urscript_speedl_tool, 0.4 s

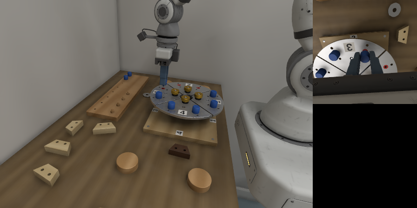R 41 259 613, 1 100 0, 24 0 97, 20. Base. Camera 388, 3 51 86, 100 -6 0

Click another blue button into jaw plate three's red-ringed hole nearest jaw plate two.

speedl(in_tool([0.000, 0.001, 0.008, 0.00, 0.00, 0.00]), a=5)
rq_move(254)
set_base([0.000, 0.000, 0.000])
